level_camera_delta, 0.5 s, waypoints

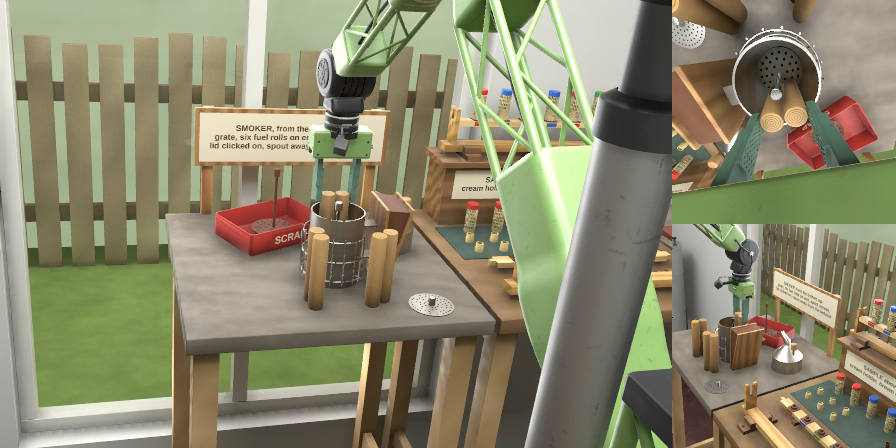R 44 528 1388, 0 100 0, -97 0 -26, 56. Base. Camera 681, 3 39 92, 100 -9 0

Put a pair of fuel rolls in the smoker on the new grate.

R500500500500500500511 B500500500
